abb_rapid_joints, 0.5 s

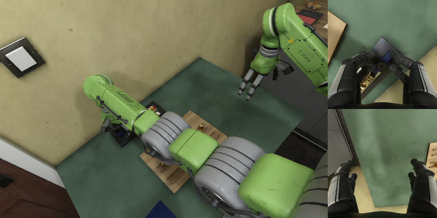R joints -2 -38 90 65 106 164 18, 421 -183 130, 0 0 -100, 0 100 0, 126, tips 18 -74 147, 18 74 147, -18 74 147, -18 -74 147. L joints 12 48 12 35 136 119 -10, 654 332 47, -5 6 -100, 73 68 0, 30, tips 19 23 147, 18 -23 147, -18 -23 147, -18 22 146. Torso joints 741. Base. Camera 160 336 703, 56 -25 -79, -57 -81 -16
T_ROB_R: MoveAbsJ [-2.3,-37.9,90.5,65.4,106.1,163.5,18.5], vmax, fine, tool0;
T_ROB_R: g_MoveTo 126.1;
T_ROB_R: Set_thumb [18.4,-73.8,146.7];
T_ROB_R: Set_index [18.4,73.7,146.7];
T_ROB_R: Set_middle [-18.4,73.7,146.7];
T_ROB_R: Set_ring [-18.4,-73.7,146.7];
T_ROB_L: MoveAbsJ [11.5,47.9,11.9,34.9,135.7,119.1,-9.5], vmax, fine, tool0;
T_ROB_L: g_MoveTo 29.7;
T_ROB_L: Set_thumb [18.6,23.0,146.7];
T_ROB_L: Set_index [18.4,-22.8,146.6];
T_ROB_L: Set_middle [-18.4,-22.9,146.6];
T_ROB_L: Set_ring [-18.4,22.0,146.2];
Set_torso [740.8];
Set_base [0.0,0.0,0.0];

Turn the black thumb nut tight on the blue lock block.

T_ROB_L: MoveAbsJ [11.7,51.4,4.8,38.8,137.4,123.7,53.6], vmax, fine, tool0;
T_ROB_L: g_MoveTo 29.4;
T_ROB_L: Set_thumb [18.6,23.1,146.7];
T_ROB_L: Set_index [18.4,-22.8,146.5];
T_ROB_L: Set_middle [-18.4,-22.2,146.9];
T_ROB_L: Set_ring [-18.4,22.4,146.3];
Set_base [-0.2,0.0,0.0];
